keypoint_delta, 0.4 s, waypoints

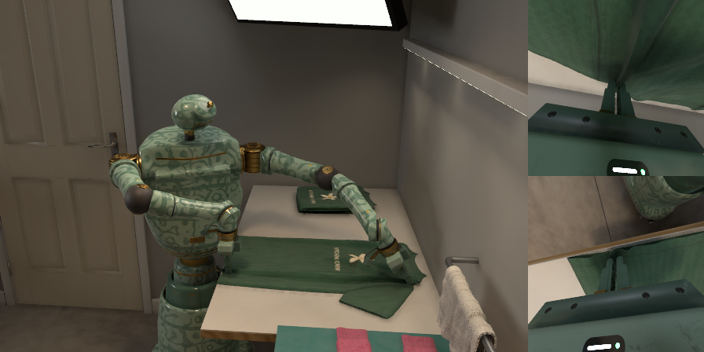R -131 874 1524, 0 100 -1, 11 1 99, 5. L 472 871 1443, 55 84 -7, 13 0 99, 6. Base. Camera 1708, 0 33 94, 100 1 0

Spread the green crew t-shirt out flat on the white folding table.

R500486506502500507500499498 L500480513502498506502499497 B500500500
